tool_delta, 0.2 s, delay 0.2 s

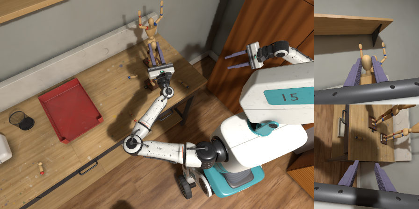R 434 815 711, -65 71 29, -36 -61 71, 50. L -3 695 710, -27 -34 90, 96 0 28, 31. Base. Camera 1040, 2 88 47, 100 -2 0

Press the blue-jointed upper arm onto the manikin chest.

R500500500 L501501500500500500516 B500500500
